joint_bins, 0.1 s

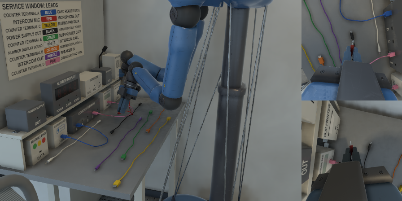R joints 7 8 105 -22 -100 56, 502 -353 126, 14 -39 -91, -94 -35 0, 9. L joints -45 6 104 -26 -111 99, 411 15 108, 25 33 -91, 88 -47 8, 10. Torso joints 734. Base. Camera -77 1392 655, 22 -92 -32, -97 -24 1

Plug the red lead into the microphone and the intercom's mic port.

129 126 134 132 128 113 0 125 130 130 126 127 114 0 128 128 128 128
